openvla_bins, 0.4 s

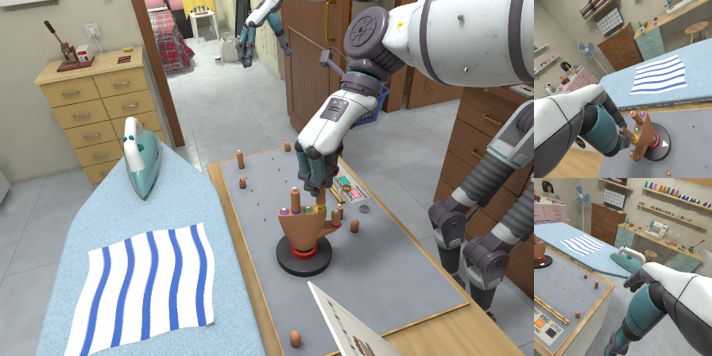R 3 -380 1021, 21 90 38, -89 34 -31, 119, tips 21 -14 152, 30 130 154, 6 130 154. L 98 12 597, 7 81 59, 69 -47 56, 3, tips 21 -40 152, 24 -72 155, 9 -55 79. Camera 573, -10 -80 -60

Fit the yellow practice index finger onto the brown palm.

128 128 128 128 128 128 255 128 128 128 128 128 128 128 128 128 128 133 131 129 123 123 0 128 128 128 128 128 128 128 128 128
